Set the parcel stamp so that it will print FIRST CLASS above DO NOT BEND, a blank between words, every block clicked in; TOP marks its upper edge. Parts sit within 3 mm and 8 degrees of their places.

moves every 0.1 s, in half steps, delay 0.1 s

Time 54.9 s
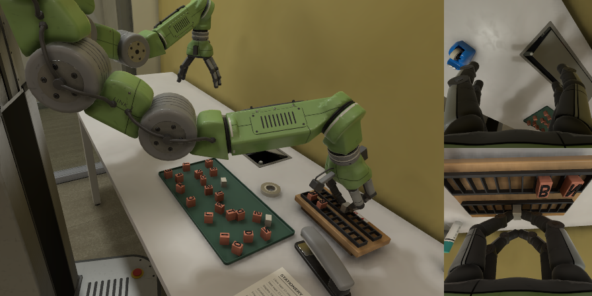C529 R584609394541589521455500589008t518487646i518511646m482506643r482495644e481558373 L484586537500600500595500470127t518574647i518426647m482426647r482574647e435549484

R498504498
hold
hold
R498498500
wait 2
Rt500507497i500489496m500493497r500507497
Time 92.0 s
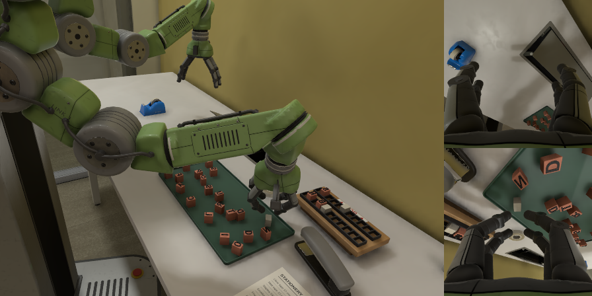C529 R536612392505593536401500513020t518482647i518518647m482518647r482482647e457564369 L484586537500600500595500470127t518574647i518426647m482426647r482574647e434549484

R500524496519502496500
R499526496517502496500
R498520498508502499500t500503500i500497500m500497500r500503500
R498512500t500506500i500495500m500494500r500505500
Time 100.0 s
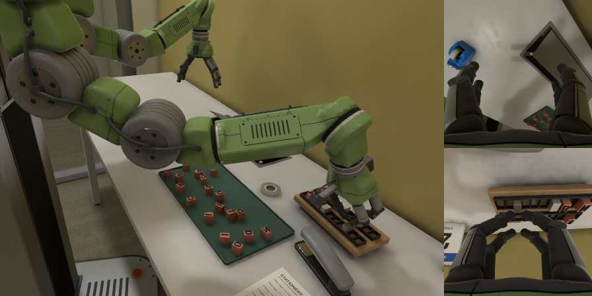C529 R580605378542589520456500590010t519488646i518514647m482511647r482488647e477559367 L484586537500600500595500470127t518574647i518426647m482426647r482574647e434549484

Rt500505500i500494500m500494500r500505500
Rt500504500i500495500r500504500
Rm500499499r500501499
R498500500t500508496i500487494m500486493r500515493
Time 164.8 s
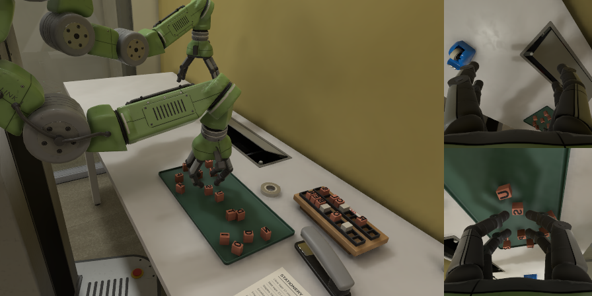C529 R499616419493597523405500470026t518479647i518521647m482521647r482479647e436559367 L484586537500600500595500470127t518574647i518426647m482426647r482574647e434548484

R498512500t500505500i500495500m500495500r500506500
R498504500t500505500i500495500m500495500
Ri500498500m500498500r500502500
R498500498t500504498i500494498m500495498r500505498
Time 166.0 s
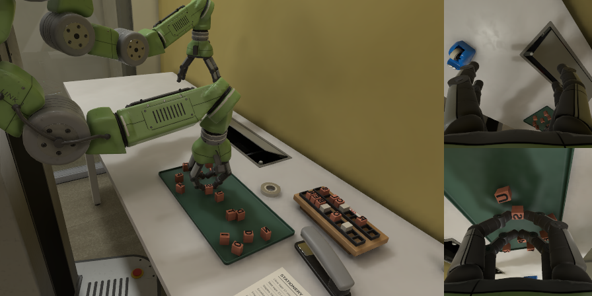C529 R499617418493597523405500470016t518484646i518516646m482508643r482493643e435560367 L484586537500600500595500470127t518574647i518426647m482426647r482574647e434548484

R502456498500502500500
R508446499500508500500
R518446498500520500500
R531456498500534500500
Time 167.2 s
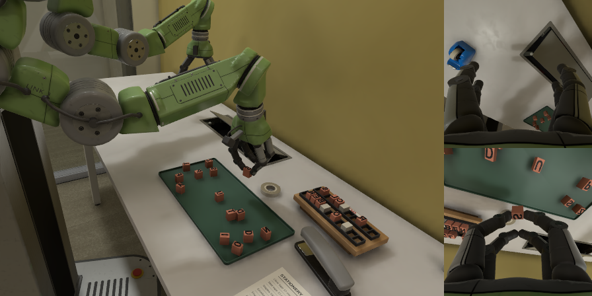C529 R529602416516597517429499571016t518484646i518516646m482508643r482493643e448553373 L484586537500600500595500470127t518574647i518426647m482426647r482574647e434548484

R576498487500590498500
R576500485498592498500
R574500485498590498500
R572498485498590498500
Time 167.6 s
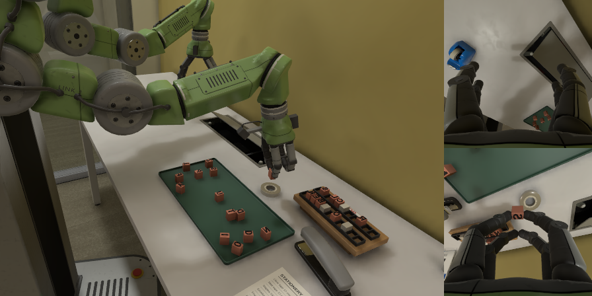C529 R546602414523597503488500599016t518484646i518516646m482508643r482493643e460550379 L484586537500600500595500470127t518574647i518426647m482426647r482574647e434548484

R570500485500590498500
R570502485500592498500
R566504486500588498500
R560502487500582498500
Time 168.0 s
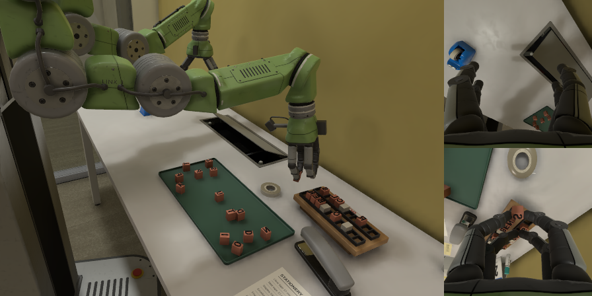C529 R561602410520597488551500586016t518484646i518516646m482508643r482493643e476544386 L484586537500600500595500470127t518574647i518426647m482426647r482574647e434548484

R550502490500570498500
R539502491500556500500
R527502493500540500500
R517498496500526498500
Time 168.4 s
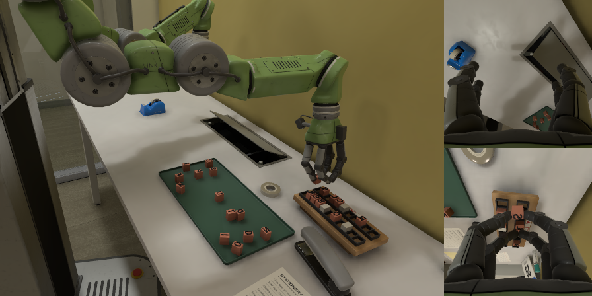C529 R571603408512597479585501552016t518484646i518516646m482508643r482493643e491535391 L484586537500600500595500470127t518574647i518426647m482426647r482574647e434548484

R506498497500514498500
R500500498
R498502498
R498502498500500500500
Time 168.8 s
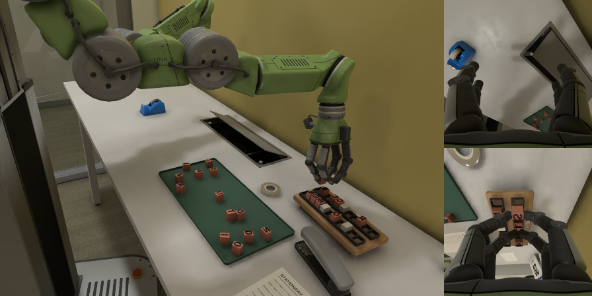C529 R573603408510597478590500544016t518484646i518516646m482508643r482493643e496532392 L484586537500600500595500470127t518574647i518426647m482426647r482574647e434548484

hold
hold
hold
R498506500t500514494i500480491m500489495r500511495
R498516500t500524488i500467482m500476486r500524486
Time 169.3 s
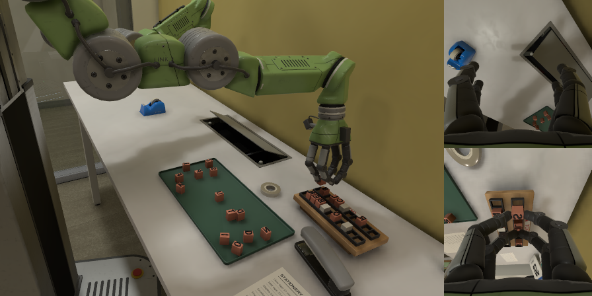C529 R573604408510597478590500544016t518484646i518516646m482508643r482493643e496532393 L484586537500600500595500470127t518574647i518426647m482426647r482574647e434548484

R498520500t500529483i500459474m500469479r500531479
R498516500
R498512498t500530483i500459473m500470479r500530479
R498510498t500529484i500458473
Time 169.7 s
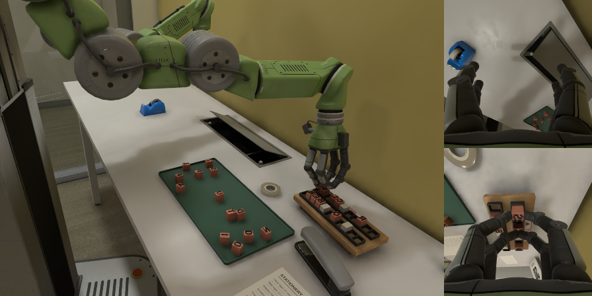C529 R573607409510597478590501544013t518486646i518515646m482505642r482496642e496533393 L484586537500600500595500470127t518574647i518426647m482426647r482574647e434548484

R498508498
R498506498
hold
R496506500
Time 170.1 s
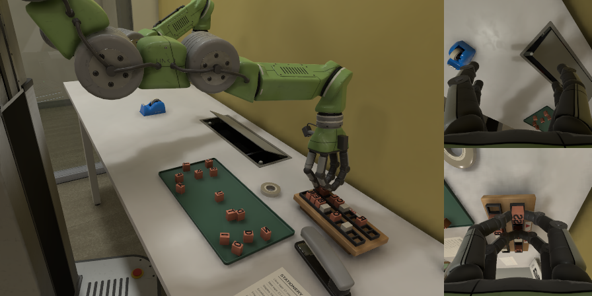C529 R573609408511597478590500544013t518486646i518515646m482505642r482496642e496534393 L484586537500600500595500470127t518574647i518426647m482426647r482574647e434548484

hold
hold
hold
hold
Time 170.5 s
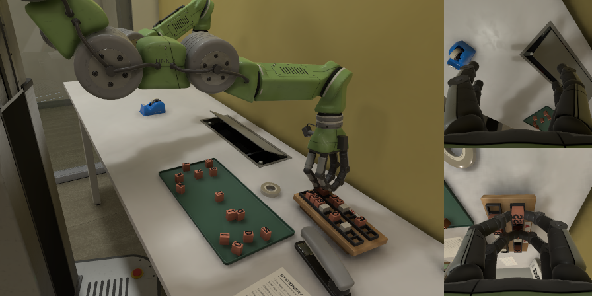C529 R573609408511597478590500544013t518486646i518515646m482505642r482496642e496534393 L484586537500600500595500469127t518574647i518426647m482426647r482574647e434548484

hold
hold
R498496498t500526486i500462477m500472482r500528482
Rt500513495i500481492m500486493r500514493
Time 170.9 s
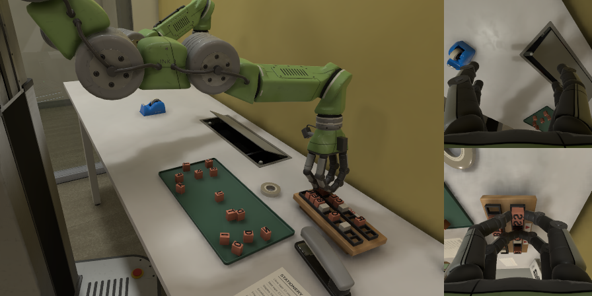C529 R573610409510597478590501544013t518486646i518515646m482505642r482496642e496534393 L485586537500600500595500470127t518574647i518426647m482426647r482574647e434548484

Rt500499500i500499500m500499500r500500501
Rt500499500i500501500m500501500r500499500
Rt500499500i500501500m500501500r500499500
Rt500499499i500501499m500501499r500499499
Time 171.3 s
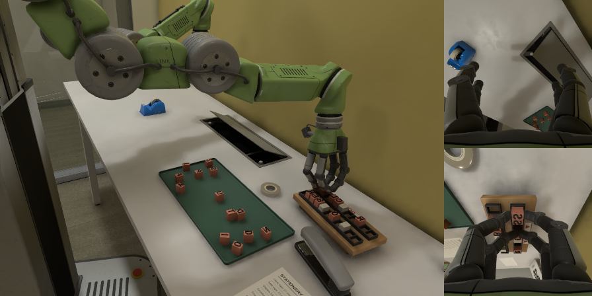C529 R573610408510597478590500544017t518483646i518517646m482507644r482494644e496534393 L484586537500600500595500470127t518574647i518426647m482426647r482574647e434548484

R498496500t500497499i500503499m500503499r500497499
R498494500t500497500
R498488498m500504500r500496500
R496484498t500500501i500499501m500505504r500495504
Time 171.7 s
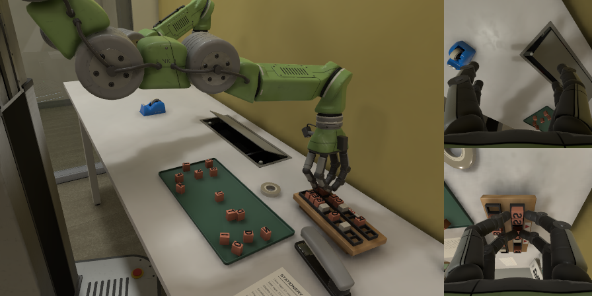C529 R573609409510597478590500544022t518481645i518519646m482509643r482491643e496534393 L484586537500600500595500470127t518574647i518426647m482426647r482574647e434548484

R496480498t500503501i500497501m500503504r500497504
R496482500t500504501
R498488500t500505500i500496500m500497501r500503501
Rt500505500i500495500m500495500r500505500
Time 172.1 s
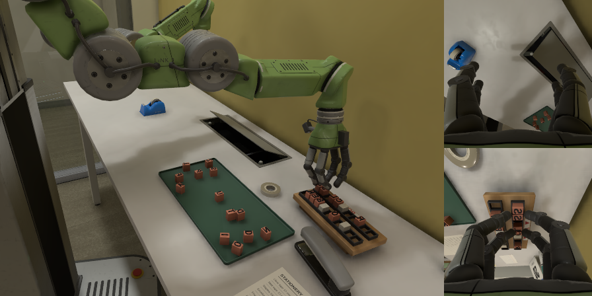C529 R573606409511597478590500544019t518483647i518518647m482514646r482487647e496533393 L484586537500600500595500470127t518574647i518426647m482426647r482574647e434548484

Rt500506500i500495500m500495500r500505500
Rt500505500i500495500m500495500r500506500
Rt500505500i500495500m500495500r500505500
Rt500505500i500495500m500495500
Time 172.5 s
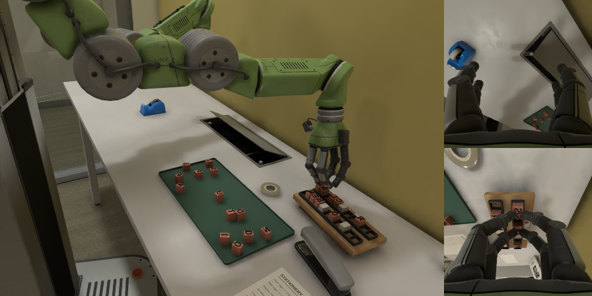C529 R573605409510597478590500544007t518489647i518513647m482509647r482492647e496533393 L484586537500600500595500470127t518574647i518426647m482426647r482574647e434548484

Rt500505500i500495500
R500500498t500504500i500495500
R500502496t500503498i500495498m500493497r500507497
R497510496t500512494i500482491m500480490r500520490
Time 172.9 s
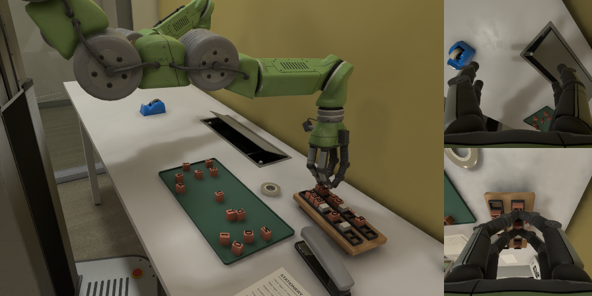C529 R573606409510597478590500544000t518494647i518508647m482507648r482493648e496533393 L484586537500600500595500470127t518574647i518426647m482426647r482574647e434548484

R495518495t500507496i500490495m500488494r500512494
R492522497t500504499i500495498m500493497r500507497
R491528495t500514493i500481490m500479488r500522488
R491530495t500524485i500467478m500465475r500536475
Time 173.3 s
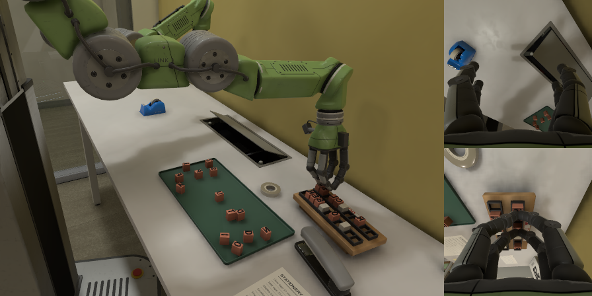C529 R573607408511597478590500544000t518495646i518507646m482506647r482494647e496533393 L484586537500600500595500470127t518574647i518426647m482426647r482574647e434548484

R492526497t500529481i500460470m500458467r500542467
R500504498
R506482501t501527482i500461472m500459468
R508478501
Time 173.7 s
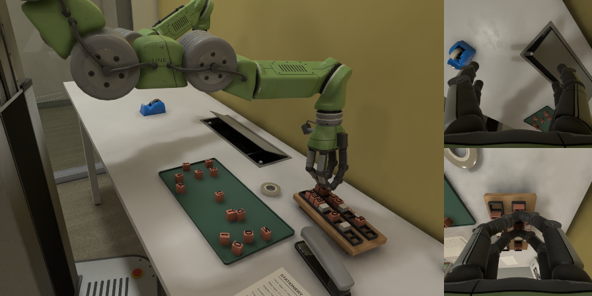C529 R573607408510597479590500544000t518497645i518506645m482504646r482495647e496533393 L484586537500600500595500469127t518574647i518426647m482426647r482574647e434548484

R502482500i500461471
hold
hold
hold
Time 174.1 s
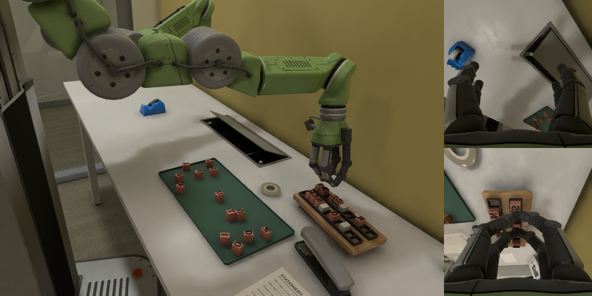C529 R574604409510597478590500544000t518497645i518506645m482504646r482495647e497532393 L484586537500600500595500470127t518574647i518426647m482426647r482574647e434548484

hold
R500502498
Rt500522486i500467478m500466476r500534475
Rt500515491i500476486m500474484r500526483
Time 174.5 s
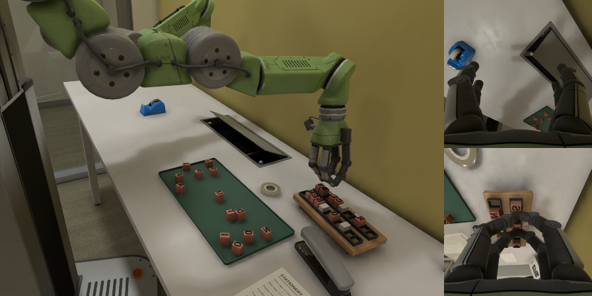C529 R574605409510597478590501544000t518497645i518506645m482504646r482495647e497532393 L484586537500600500595500470127t518574647i518426647m482426647r482574647e434548484

Rt500508495i500485493m500484491r500517491
Rt500501498i500496498m500494496r500506496
Rt500499500i500499500m500497498r500503498
R492500499t500498500i500501500m500499498r500501498
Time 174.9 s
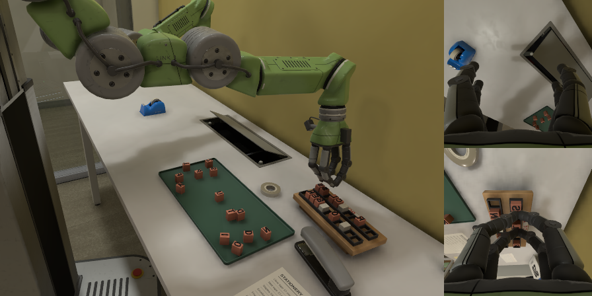C529 R574605409510597478590500544000t518495645i518506645m482505646r482494647e497532393 L484586537500600500595500470127t518574647i518426647m482426647r482574647e434548484

R482500500t500492501i500507501m500507500r500493500
R461500505498498498500t500485500i500514501m500516500r500485500e464530498
R438496510496496498500t500484501i500515501m500517501r500483501e442544497
R410498513494494497500t500490500
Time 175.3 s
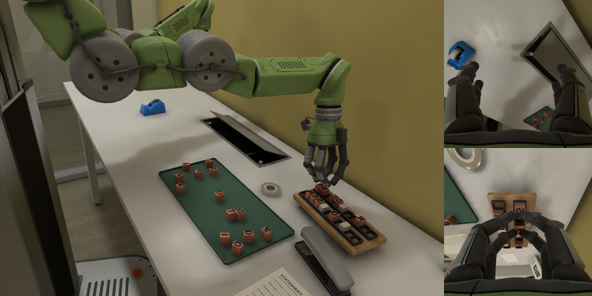C529 R570605409511597478589500545010t518487646i518513646m482512646r482488646e493534392 L485586537500600500595500470127t518574647i518426647m482426647r482574647e434548484

R389498518492494497500t500497500i500505500m500505500r500495500
R372500522490494497500i500501500m500501500
R364500523490492497500m500499500r500501500
R362500523490492497500t500501500i500499500e400520476
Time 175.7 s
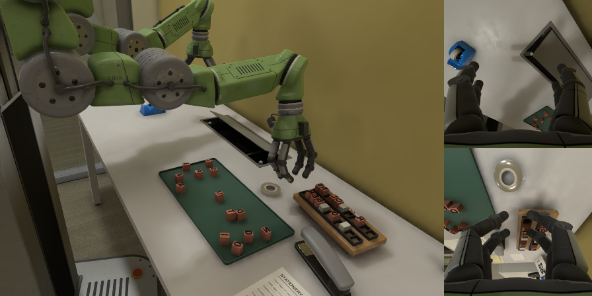C529 R549604413515595474587499549030t518477646i518523647m482523646r482477647e473543390 L484586537500600500595500470127t518574647i518426647m482426647r482574647e434548484

R364500523490494497500r500501500e409524473
R364502523490494497500m500499500e417530470 Le502500500
R362504523490492497500r500501500
R364508521492492497500i500499500
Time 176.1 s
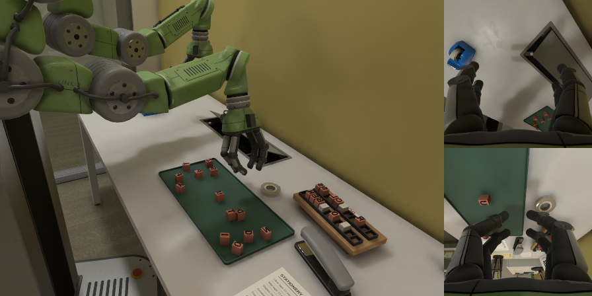C529 R520604418521593469584499554028t518478646i518522647m482522647r482478647e452548383 L484586537500600500595500470127t518574647i518426647m482426647r482574647e434548484

R366516522492494497500t500501500m500499500r500501500
R379524519492494499500
R399528518494496499500
R426528513496496500500
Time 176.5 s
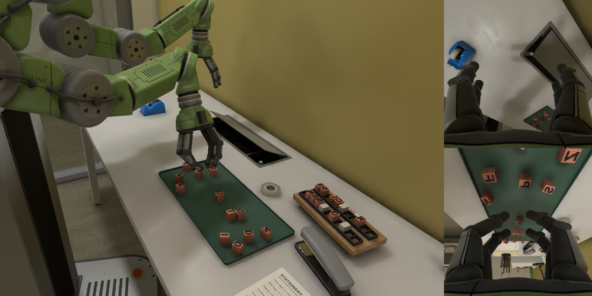C529 R493607422526590465581499559027t518479646i518521647m482521646r482478647e441547376 L484586537500600500595500470127t518574647i518426647m482426647r482574647e434548484

R451522508496498500500
R471514503
hold
hold
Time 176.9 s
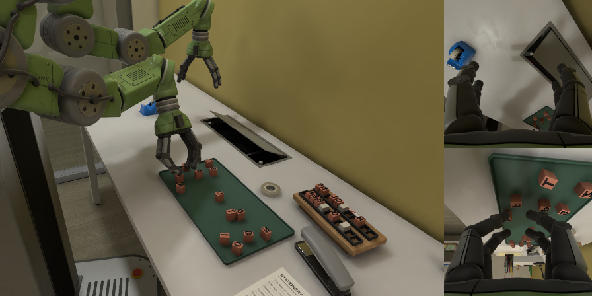C529 R482611424528588463580500560026t518479646i518521647m482521646r482479647e439547375 L484586537500600500595500470127t518574647i518426647m482426647r482574647e434548484

R496500498
hold
R498506500
R498518500
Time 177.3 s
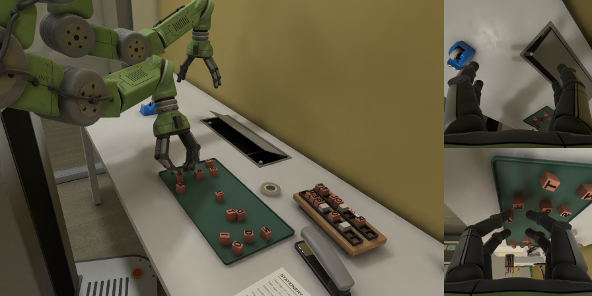C529 R481612424528589463580500560026t518479646i518521647m482521646r482479647e439547375 L484586537500600500595500470127t518574647i518426647m482426647r482574647e434548484

R496526500
R496524500
R498516500t500504500i500495500m500495500r500505500
R498508498
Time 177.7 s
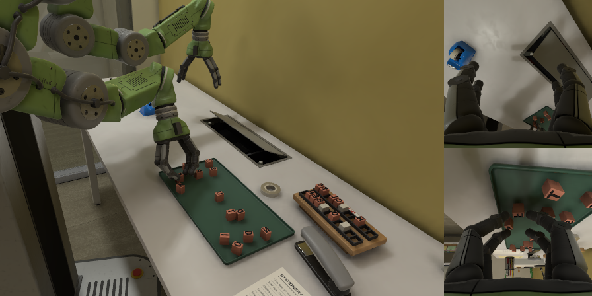C529 R481617424528589463580500560026t518479646i518521647m482521646r482479647e440549375 L484586537500600500595500470127t518574647i518426647m482426647r482574647e434548484

Ri500494500m500495500r500505500
R498500498t500504501m500496500r500504500
Rt500502499i500495498m500496498r500504498
Rt500505498i500491496m500492497r500508497
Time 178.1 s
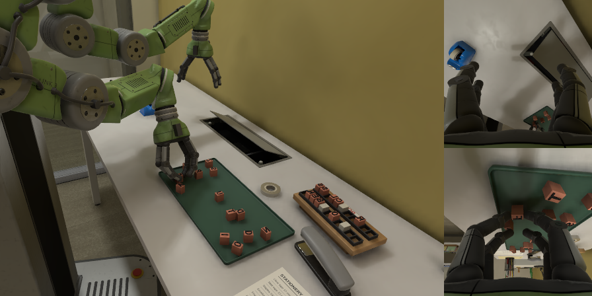C529 R481617424528589463580500560018t518483647i518517647m482515646r482485647e440549375 L484586537500600500595500470127t518574647i518426647m482426647r482574647e434548484

Rt500506497i500490496m500492497r500508497
R498496498t500507498i500490497r500507498
R498488498m500496499
R498476500t500507498e499500496
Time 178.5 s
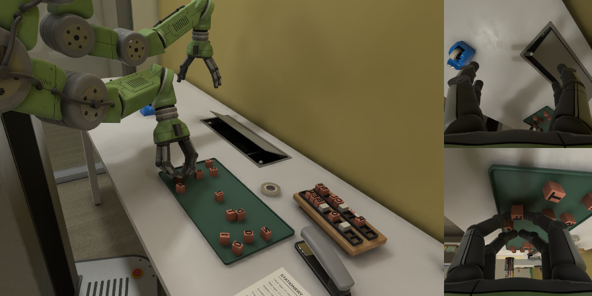C529 R481617424528589463580500560016t518483646i518515646m482508644r482493644e440549375 L484586537500600500595500470127t518574647i518426647m482426647r482574647e434548484

R498466500e499504494
R504456497
R513446492
R530446482500502500500
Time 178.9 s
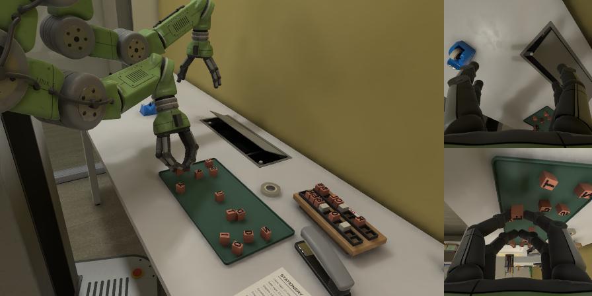C529 R482609424528589463580500560016t518484646i518515647m482507644r482493644e439549374 L484586537500600500595500470127t518574647i518426647m482426647r482574647e434548484

R552458470
R576472459500504500500
R597486448498506500500
R610494443498508498500
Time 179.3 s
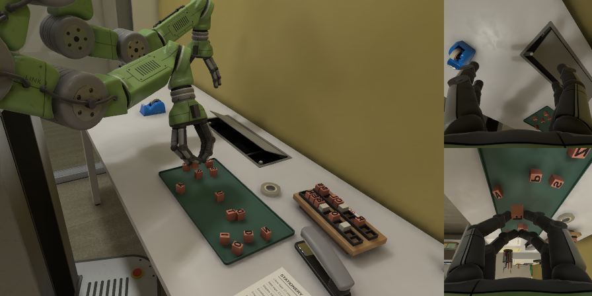C529 R495601418526589463581501558016t518484646i518515647m482507644r482493644e440548374 L484586537500600500595500470127t518574647i518426647m482426647r482574647e434548484

R617498438500508498500
R621498436500506498500
R623498437500506498500
R620498438498506498500
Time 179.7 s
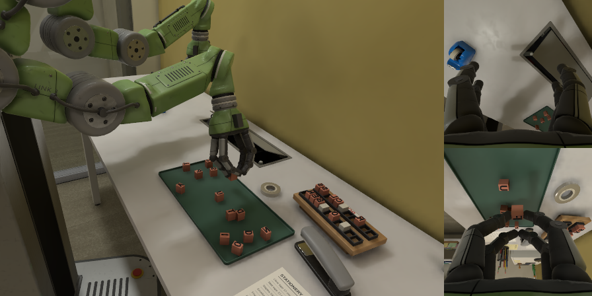C529 R520601405524589461584501554016t518484646i518515647m482507644r482493644e446551377 L484586537500600500595500470127t518574647i518426647m482426647r482574647e434548484

R621500436498506498500
R623500437500506496500
R620498438500506496500
R620498438500506496500
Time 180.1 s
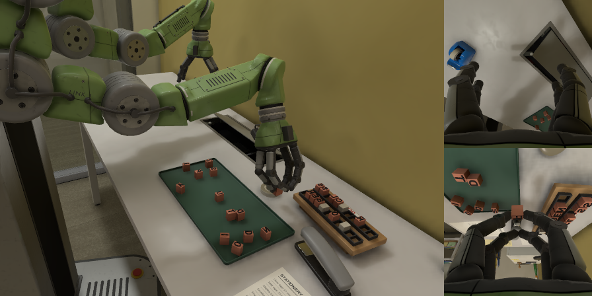C529 R546601392522589460587501549016t518484646i518515647m482507644r482493644e462552382 L484586537500600500595500470127t518574647i518426647m482426647r482574647e434548484

R623500437500506498500
R620502438500506498500
R618502440500506496500
R605504447500504496500
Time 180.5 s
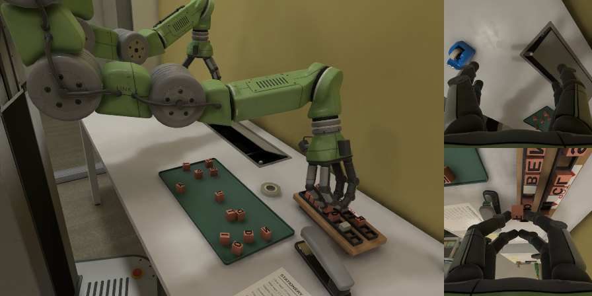C529 R571602380519589459590501544016t518484646i518515647m482507644r482493644e483547383 L484586537500600500595500470127t518574647i518426647m482426647r482574647e434548484

R588502456500502496500
R562500467500502498500
R539498481
R519498490
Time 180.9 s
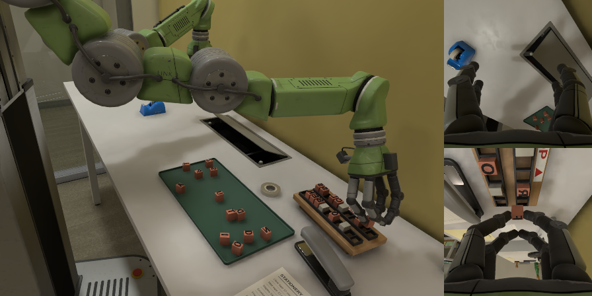C529 R588602371518589458591501541016t518484646i518515647m482507644r482493644e500539382 L485586537500600500595500470127t518574647i518426647m482426647r482574647e434548484

R506500497500500498500
R502500498
hold
R498500500
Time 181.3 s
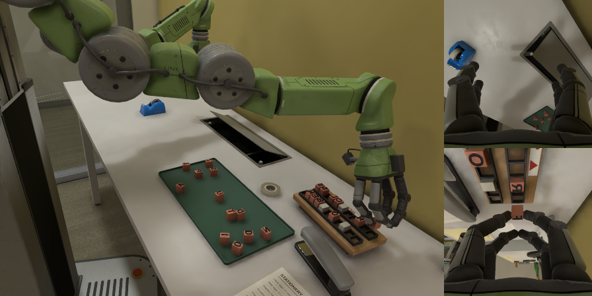C529 R590603371519589458591501541016t518484646i518515647m482507644r482493644e503537382 L484586537500600500595500470127t518574647i518426647m482426647r482574647e434548484

hold
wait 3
R496496500
hold
hold
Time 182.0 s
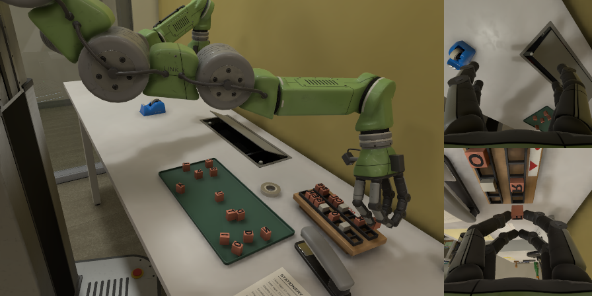C529 R590602371519589458591500542016t518484646i518515647m482507644r482493644e503537382 L484586537500600500595500470127t518574647i518426647m482426647r482574647e434548484

hold
R498510500t500515494i500480492m500489495r500511495e504488502
R498520502t500524487i500467481m500476485r500524485
R496522501t500530482i500459473m500469478r500531478
R498518502
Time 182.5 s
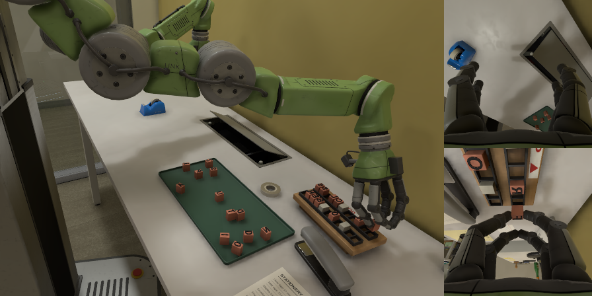C529 R590605371519589458591500541014t518485646i518515646m482505643r482495643e504535382 L484586537500600500595500469127t518574647i518426647m482426647r482574647e434548484

R498512500t500529483i500458473m500470479r500531479
R498510500
R496508500r500530479
R496508500
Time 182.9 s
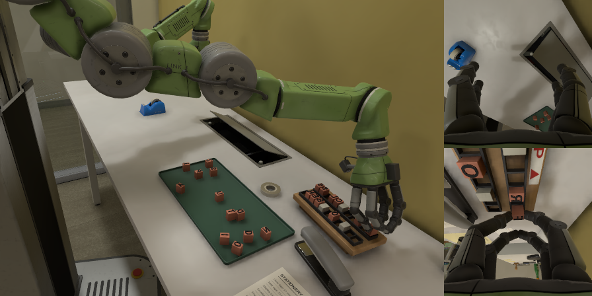C529 R590608371519589458591500541013t518486645i518515646m482505642r482495642e504536382 L484586537500600500595500469127t518574647i518426647m482426647r482574647e434548484

hold
hold
hold
hold
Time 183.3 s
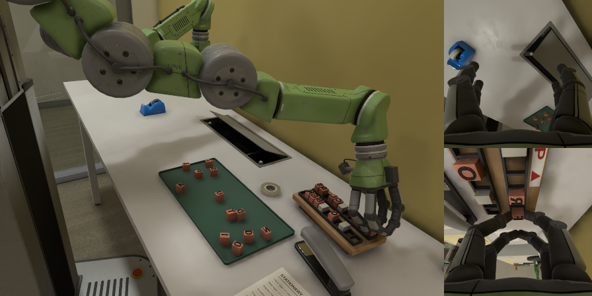C529 R590609371519589458591500541013t518486645i518515646m482505642r482495642e504537382 L485586537500600500595500470127t518574647i518426647m482426647r482574647e434548484

hold
hold
Rt500515493i500476489m500483491r500517491
Rt500499500i500499500m500499500r500501500
Ri500501500m500501500r500499500
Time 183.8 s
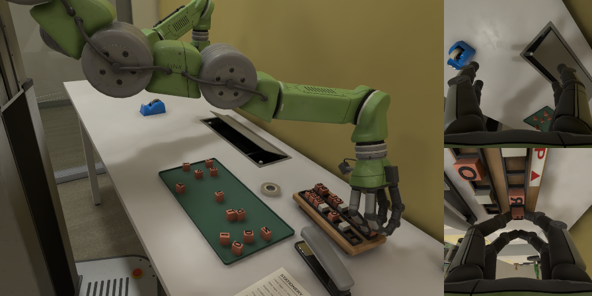C529 R590609371519589458591500542014t518486645i518515647m482505643r482495643e504537382 L484586537500600500595500470127t518574647i518426647m482426647r482574647e434548484

Rt500499500i500501500m500501500r500499500
Rt500499499i500501499m500501499r500499499
R498496498t500498500i500502500m500502500r500498500
Rt500497500i500503500m500502500r500498500
